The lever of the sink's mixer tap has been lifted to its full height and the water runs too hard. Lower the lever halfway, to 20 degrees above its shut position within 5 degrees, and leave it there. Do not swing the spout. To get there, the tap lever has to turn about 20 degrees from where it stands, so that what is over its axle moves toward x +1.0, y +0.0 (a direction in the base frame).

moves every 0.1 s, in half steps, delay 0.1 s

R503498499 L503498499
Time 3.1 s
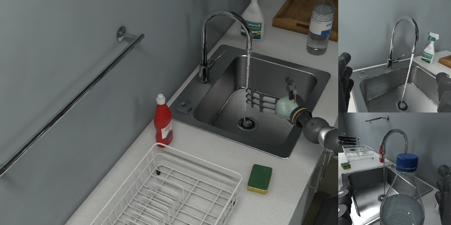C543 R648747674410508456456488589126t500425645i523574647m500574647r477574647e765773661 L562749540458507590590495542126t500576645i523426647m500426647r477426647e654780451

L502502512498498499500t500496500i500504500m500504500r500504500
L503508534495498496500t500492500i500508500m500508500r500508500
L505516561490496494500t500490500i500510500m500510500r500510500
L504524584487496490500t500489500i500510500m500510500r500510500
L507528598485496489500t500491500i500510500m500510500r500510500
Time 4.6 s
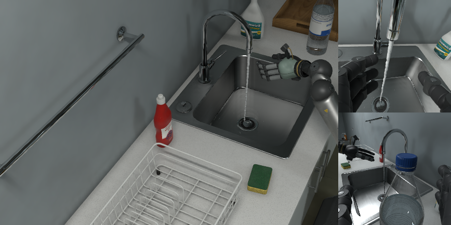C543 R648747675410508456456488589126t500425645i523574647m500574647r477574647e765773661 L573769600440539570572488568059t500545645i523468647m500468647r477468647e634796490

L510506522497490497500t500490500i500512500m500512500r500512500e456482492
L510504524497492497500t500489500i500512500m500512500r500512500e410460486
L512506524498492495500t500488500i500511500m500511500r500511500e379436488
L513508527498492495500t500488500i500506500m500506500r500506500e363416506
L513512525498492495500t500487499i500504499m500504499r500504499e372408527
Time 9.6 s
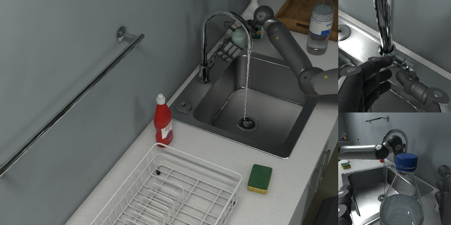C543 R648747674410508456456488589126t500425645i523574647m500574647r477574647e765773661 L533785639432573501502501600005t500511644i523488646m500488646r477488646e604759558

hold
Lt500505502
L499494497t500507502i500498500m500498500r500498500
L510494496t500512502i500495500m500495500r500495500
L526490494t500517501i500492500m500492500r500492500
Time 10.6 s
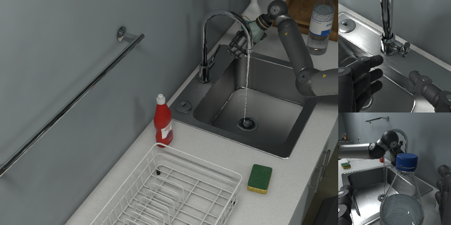C543 R649747674410508456456488589126t500425645i523574647m500574647r477574647e765773660 L547779640431573501502500600042t500532645i523472647m500472647r477472647e601758556

L571452517t500510500i500488500m500488500r500488500
L565452516t500512500i500488500m500488500r500488500
L556456512t500513500i500488500m500488500r500488500
L543464507t500513500i500488500m500488500r500488500
L532472502t500513500i500488500m500488500r500488500
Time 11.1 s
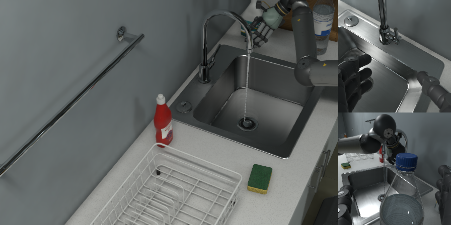C543 R648747675410508456456488589126t500425645i523574647m500574647r477574647e765773661 L564767645432573501501500600074t500546645i523455647m500455647r477455647e600750561

L516486498t500513500i500488500m500488500r500488500
Lt500512500i500488500m500488500r500488500
Lt500512500i500488500m500488500r500488500
Lt500513500i500489500m500489500r500489500
Lt500513500i500489500m500489500r500489500
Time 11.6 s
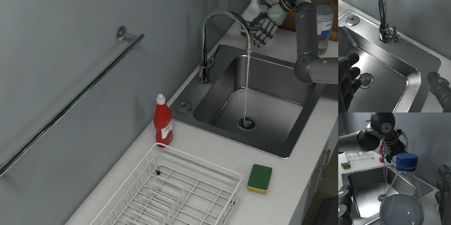C543 R648747674410508456456488589126t500425645i523574647m500574647r477574647e765773661 L567764645432573501501500600110t500564646i523436647m500436647r477436647e600748562

Lt500508500
Li500495500m500495500r500495500
Lt500503500
L502498496
hold
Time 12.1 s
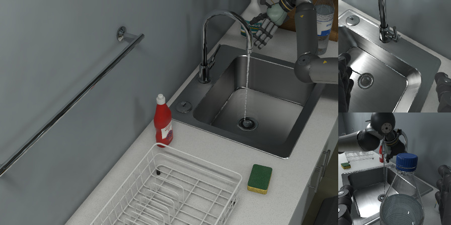C543 R648747674410508456456488589126t500425645i523574647m500574647r477574647e765773661 L567764645432573501501500600126t500575645i523426647m500426647r477426647e600748562

hold
hold
hold
hold
hold
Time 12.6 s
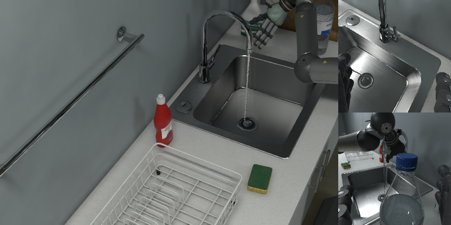C543 R648747674410508456456488589126t500425645i523574647m500574647r477574647e765773661 L567764645432573501501500600126t500576645i523426647m500426647r477426647e600748562

hold
hold
hold
hold
hold
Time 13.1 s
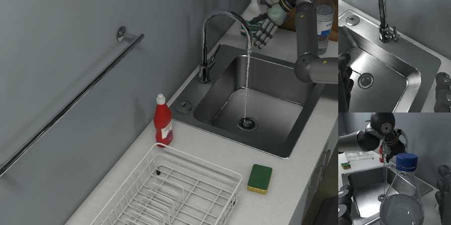C543 R648747674410508456456488589126t500425645i523574647m500574647r477574647e765773661 L567764645432573501501500600126t500576645i523426647m500426647r477426647e600748562

done
